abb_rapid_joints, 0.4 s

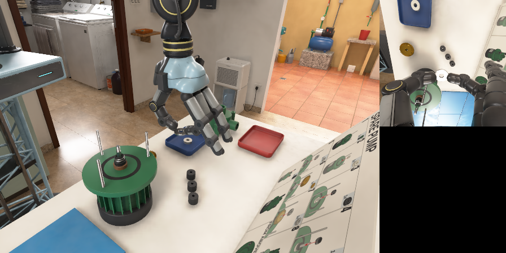R joints 18 33 27 105 -24 43 34, 721 31 175, 6 -2 -100, 98 -20 7, 22, tips 0 -26 158, 30 103 173, 0 19 160, -30 110 169. Torso joints 564. Base. Camera 897 -411 467, -29 81 -51, 94 35 3
MoveAbsJ [17.8,33.4,27.4,105.1,-23.6,43.3,34.0], vmax, fine, tool0;
g_MoveTo 21.6;
Set_thumb [0.0,-25.9,157.9];
Set_index [30.3,102.9,172.7];
Set_middle [0.0,19.0,160.3];
Set_ring [-30.3,109.9,169.0];
Set_torso [564.4];
Set_base [0.0,0.0,0.0];

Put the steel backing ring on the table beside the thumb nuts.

MoveAbsJ [7.4,41.8,20.4,100.7,-28.1,36.8,50.1], vmax, fine, tool0;
g_MoveTo 6.7;
Set_thumb [0.0,-22.5,156.6];
Set_index [30.3,102.5,172.9];
Set_middle [0.0,14.5,157.6];
Set_ring [-30.3,111.5,167.4];
